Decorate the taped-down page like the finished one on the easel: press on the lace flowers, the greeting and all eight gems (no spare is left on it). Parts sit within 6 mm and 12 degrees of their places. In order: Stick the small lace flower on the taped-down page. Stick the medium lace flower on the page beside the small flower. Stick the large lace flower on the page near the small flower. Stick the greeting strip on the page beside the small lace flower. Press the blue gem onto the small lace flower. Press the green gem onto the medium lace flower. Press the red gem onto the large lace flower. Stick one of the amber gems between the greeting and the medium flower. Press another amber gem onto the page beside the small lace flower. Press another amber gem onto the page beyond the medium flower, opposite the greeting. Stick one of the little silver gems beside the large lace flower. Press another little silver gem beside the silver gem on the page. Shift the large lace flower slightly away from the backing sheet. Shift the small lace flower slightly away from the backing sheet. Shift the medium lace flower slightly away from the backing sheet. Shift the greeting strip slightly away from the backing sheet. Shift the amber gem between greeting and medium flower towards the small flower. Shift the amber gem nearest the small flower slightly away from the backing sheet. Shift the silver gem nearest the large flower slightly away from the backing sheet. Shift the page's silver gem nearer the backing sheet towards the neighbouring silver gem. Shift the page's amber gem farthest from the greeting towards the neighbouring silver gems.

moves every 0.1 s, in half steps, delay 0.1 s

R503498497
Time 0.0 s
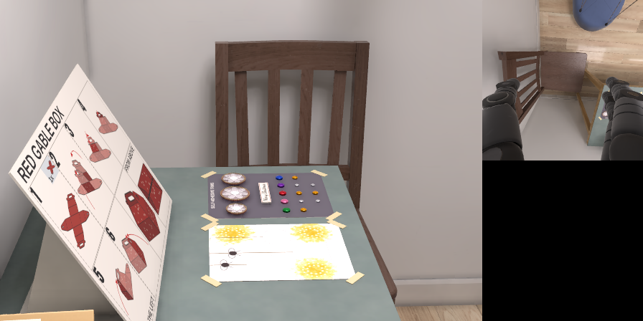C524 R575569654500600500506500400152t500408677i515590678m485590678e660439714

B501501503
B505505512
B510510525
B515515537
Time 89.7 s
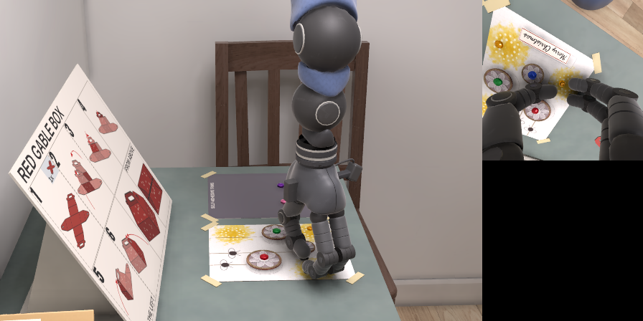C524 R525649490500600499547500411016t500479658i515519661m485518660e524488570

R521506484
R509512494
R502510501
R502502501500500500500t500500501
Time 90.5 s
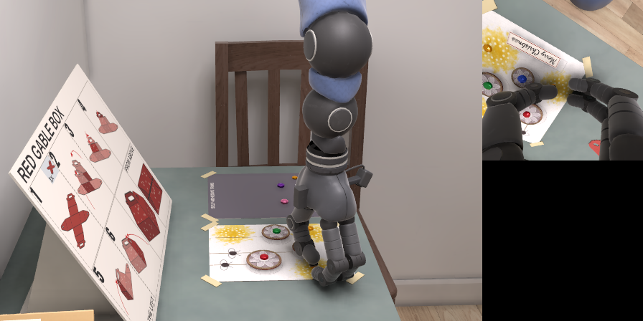C524 R528650487500600500547500412016t500480657i515519661m485518660e524488565

R503480503t500499503
R505472526t500500501
R506470552500502500500
R505474581t500501499
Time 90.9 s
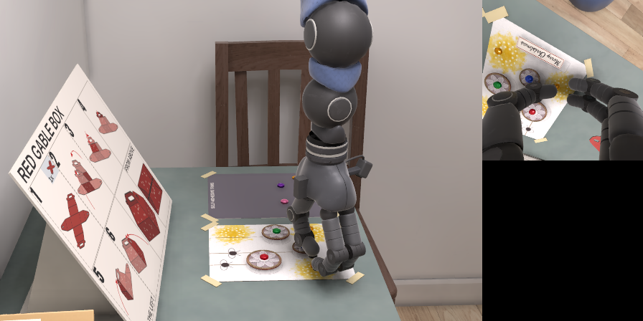C524 R529646491500600500546500411017t500479660i515519661m485518660e525486569

R505480598500504500500
R507486606e523520626
R507488606502504499500e528528627
R504492602502504501500e531536624
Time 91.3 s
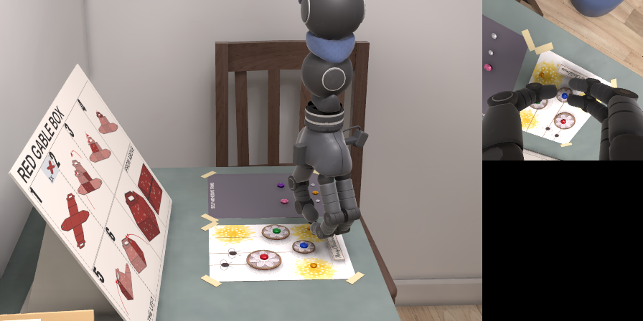C524 R530643512500600499544499410016t500480659i515519661m485518660e530487593

R505498598502504501500e534544619
R506502585502504499500e534544605
R506502569502504499500
R504502561
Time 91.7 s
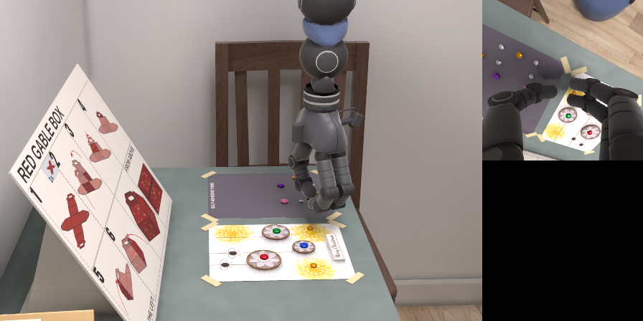C524 R531643531500600499541499409016t500480659i515519661m485518660e538496620

R503504559502502501500e531526560
R503508559502502501500e531488537
R506512561502502501500e528450511
R505514559502502499500e525456510
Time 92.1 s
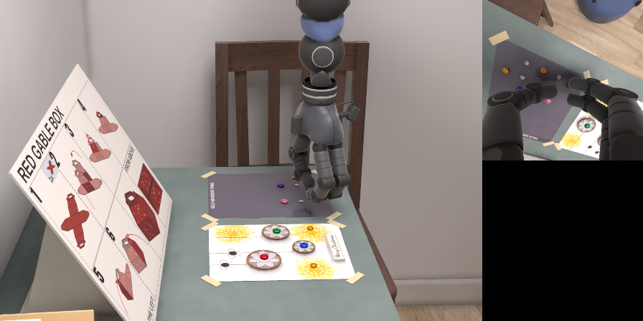C524 R531645544500600499540499408016t500480659i515519661m485518660e545499633

R505516548e521492525
R502516532500502500500e513514526
Re503512512
hold
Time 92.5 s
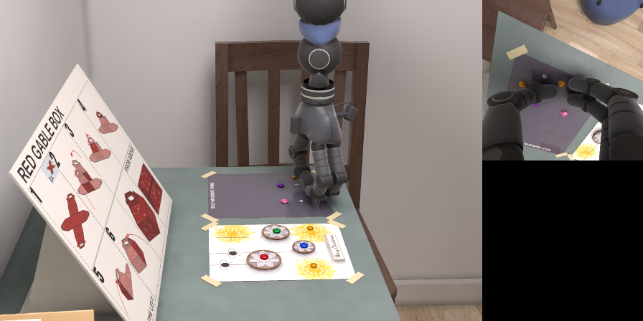C524 R532649553500600499539499408016t500480659i515519661m485518660e550495636

R504496499
hold
hold
R500504500
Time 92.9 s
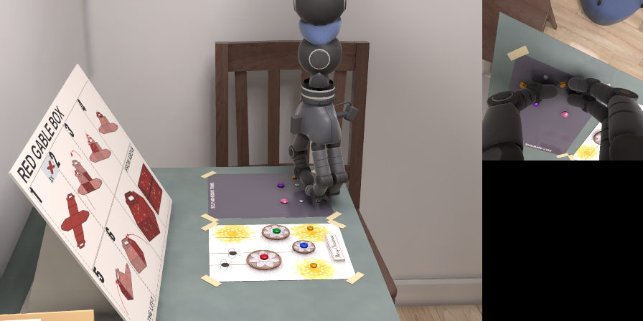C524 R532649554500600500539500408016t500480659i515519661m485518660e550495637

R498508499
R499508498
R502506499
hold
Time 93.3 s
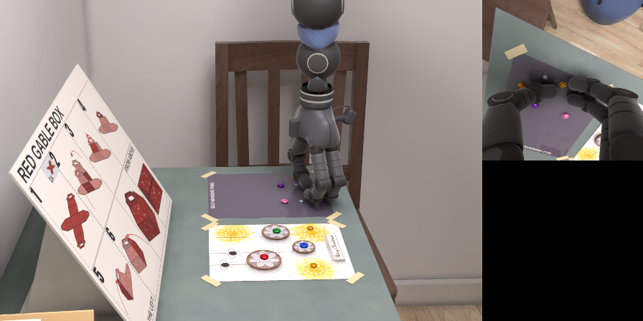C524 R531651553500600500539500408016t500480659i515519661m485518660e549497637

hold
Rt500504500i500496500m500496500
Rt500505500i500495500m500495500
Ri500495500
Rt500504500i500495500m500495500
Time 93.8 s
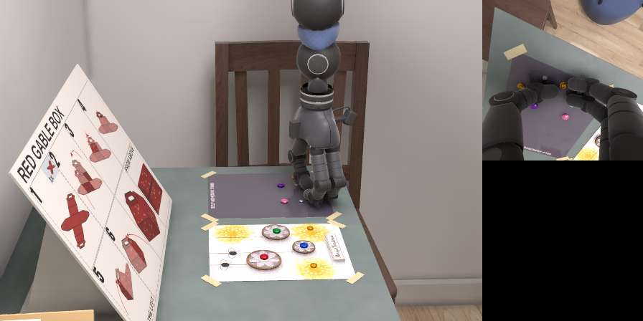C524 R531651553500600500539500408010t500483658i515516660m485516660e549497637

Rt500503500i500495500m500495500
Rt500503500i500495500m500495500
Rt500499500i500500499m500495500
Rt500500499i500499499m500500499
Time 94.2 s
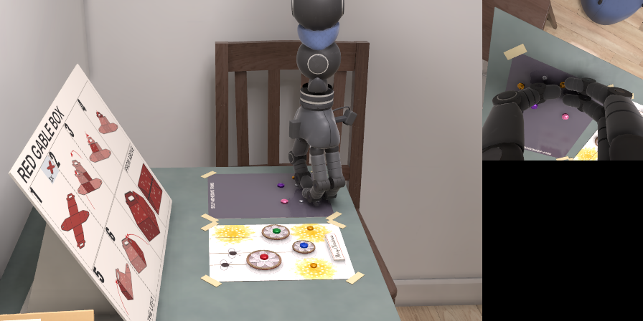C524 R531651553500600500539500408002t500486659i515512661m485510660e549497637

Rt500502498i500497498m500500499
Rt500504498i500496499m500499499
Ri500495498m500498499
Rt500504498
R502496499t500505498i500494498
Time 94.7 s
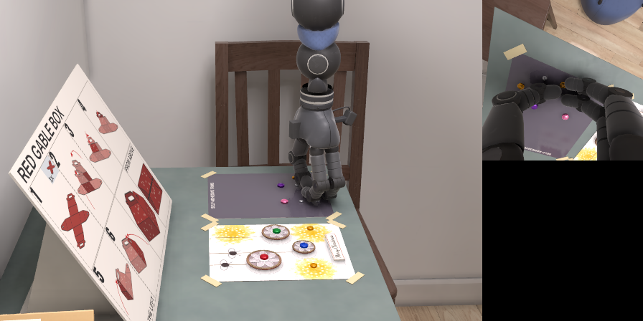C524 R531651553500600500539500408001t500486658i515512660m485508659e549497637

R502494499
R502494499m500499500
R502494499i500493497
R502492499
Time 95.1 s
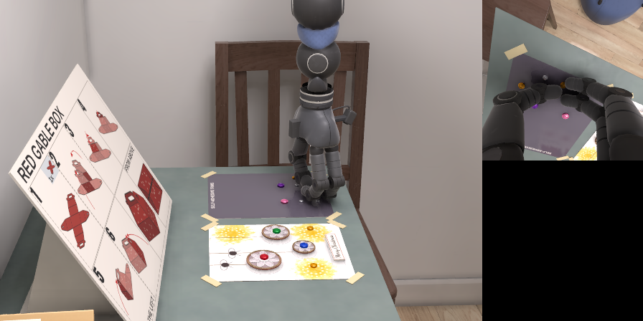C524 R531651553500600500539500408000t500488658i515513661m485507658e549497637

R504488499
R504486499
R502482499i500492496m500499500
R502480499
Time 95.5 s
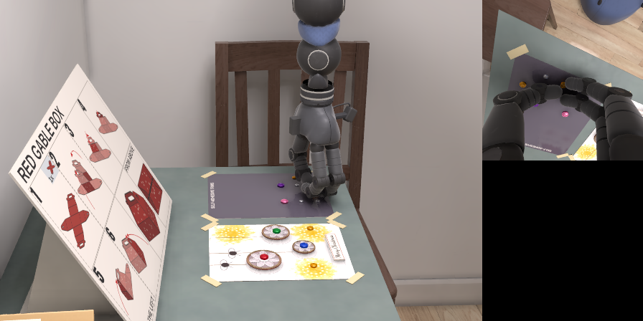C524 R531649553500600500539500408000t500488658i515513662m485506658e550495637

R502484499
hold
hold
hold
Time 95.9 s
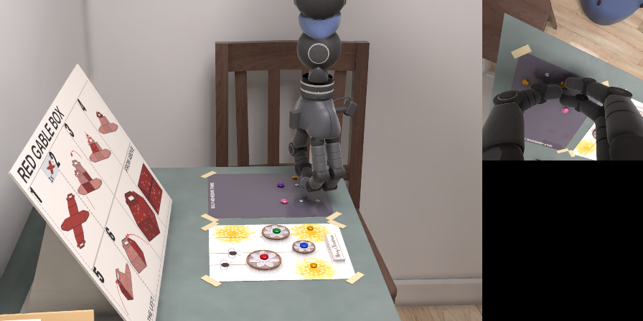C524 R531647553500600500539500408000t500488658i515513662m485506658e551493637

hold
R504498499
Ri500491495
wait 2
R485490481t500503499i500492495
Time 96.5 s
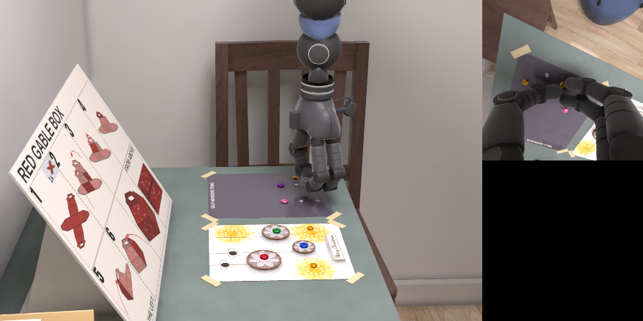C524 R531647553500600500539500408000t500487658i515513662m485506658e551493637

R465484464t500502500i500493496m500501501
R455484454e472536481
R452486451t500502499i500494497m500502501
R447486450501500502500i500495497
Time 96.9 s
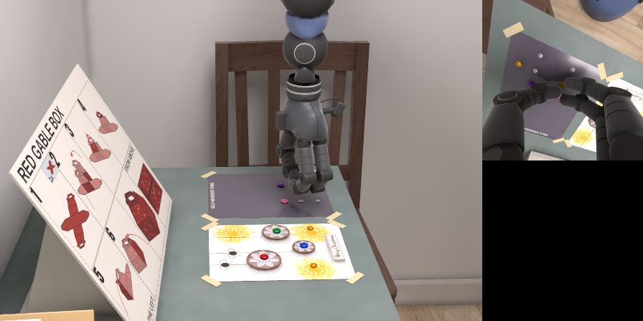C524 R524644546501600500539500408000t500486660i515512661m485506659e547497634

R444488447
R446492444i500496498
R443496441
R435500436
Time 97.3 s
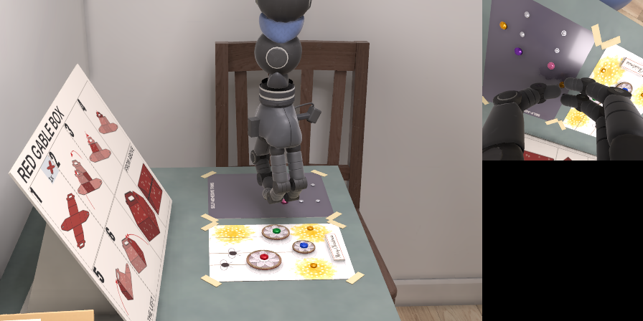C524 R511643534500600501539501408001t500486660i515511660m485508659e539494621

R433508435
R436516438
R449520447
R465520464
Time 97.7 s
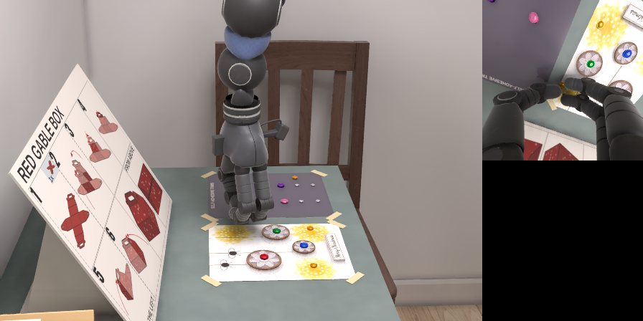C524 R497646521501600501539501408001t500486660i515511661m485508659e531491602

R481516482
R492510494
R499504498
R502502501
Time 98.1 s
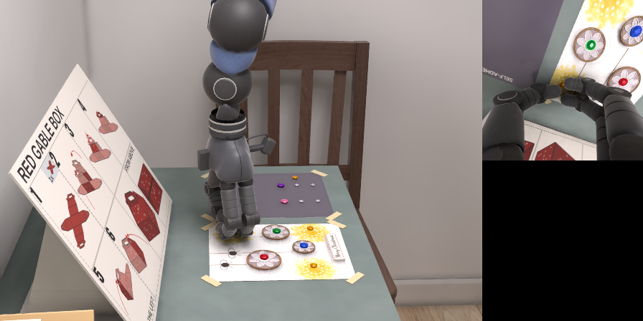C524 R492650517500600500539500408001t500486660i515511661m485508659e528493594

R504502501
hold
hold
R501496504
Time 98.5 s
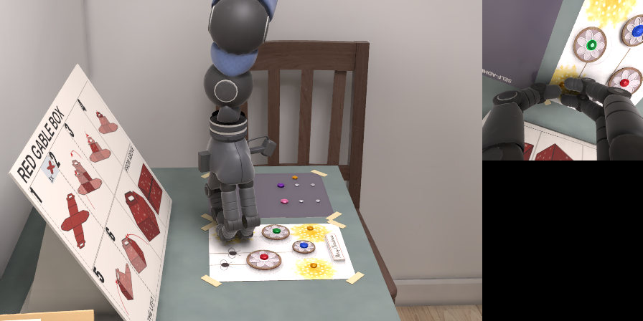C524 R492650517500600500539500408001t500486660i515512661m485508659e528493594

R502496506t500502499i500498499
R502496506t500500499i500499499
Rt500498500i500500499m500501500
Rt500496501i500501499m500503500
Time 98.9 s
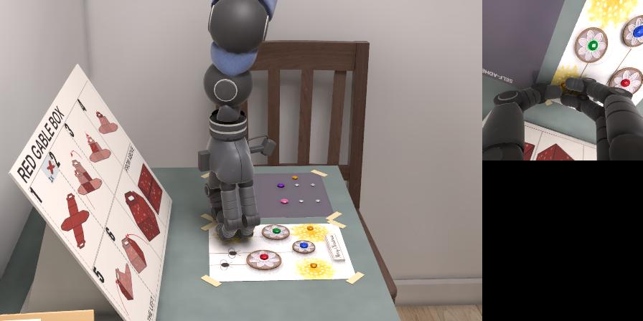C524 R492650518500600500539500408001t500487659i515513661m485508659e528493595

Rt500495501i500502499m500504500
Rt500495500i500503499m500505500
Rt500495499i500506499m500508500
Ri500504499
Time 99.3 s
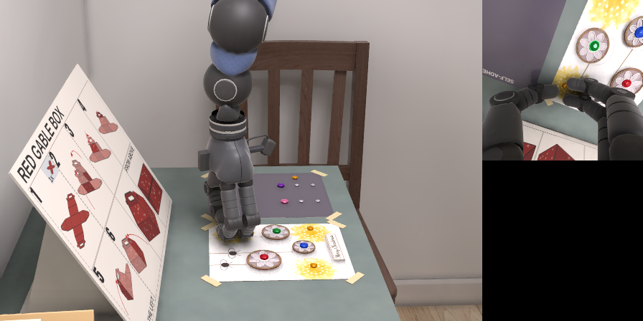C524 R492650518500600500539500408010t500482660i515516660m485512659e528493595

Ri500502500m500505501
Rm500503501
Rt500501500
R502490499
R504484499
